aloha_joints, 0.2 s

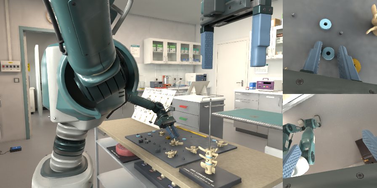R joints 29 121 2 118 -49 104 -155, 257 -384 1255, 0 0 -100, 0 -100 0, 110. L joints 59 58 -81 63 -47 55 -88, 537 341 874, 26 -66 -71, -93 -37 0, 28. Torso joints 453. Base. Camera -1 -672 1233, 31 95 -10, 95 -31 -1
[1.037, 1.017, -1.419, 1.105, -0.813, 0.966, -1.543, 0.25, 0.498, 2.114, 0.042, 2.054, -0.854, 1.812, -2.698, 1.00, 0.453, 0.000, 0.000, 0.000]

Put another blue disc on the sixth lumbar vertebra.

[1.035, 1.015, -1.419, 1.102, -0.812, 0.966, -1.545, 0.24, 0.496, 2.115, 0.043, 2.053, -0.853, 1.812, -2.698, 1.00, 0.453, 0.000, 0.000, 0.000]
